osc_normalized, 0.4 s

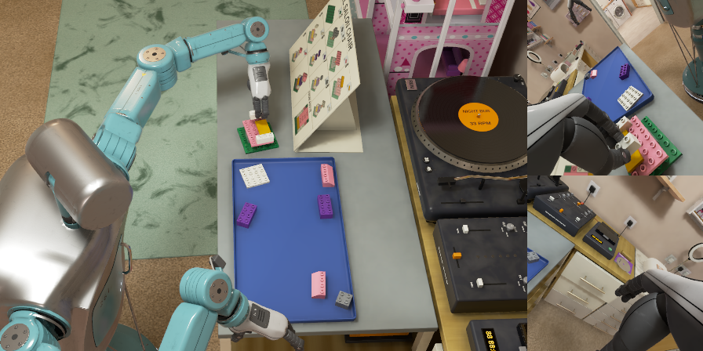R 533 -131 249, 0 0 -100, 100 0 0, 96, tips 15 -12 123, 21 106 124, 4 106 125. L 377 617 87, 1 -3 -100, -42 91 -4, 10, tips 15 -34 124, 19 -59 125, 4 -59 125. Base. Camera 614 -725 1500, -10 62 -78, 98 18 2

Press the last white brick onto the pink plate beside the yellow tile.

[0.000, 0.000, 0.000, 0.000, 0.000, 0.000, -1.00, 0.000, 0.000, 0.000, 0.000, 0.000, 0.000, 0.000, 0.000, 0.000, -0.028, 0.057, -0.121, -0.004, 0.000, -0.029, 1.00, 0.000, 0.000, 0.000, 0.000, 0.000, 0.000, 0.000, 0.000, 0.000, 0.000, 0.000, 0.000]
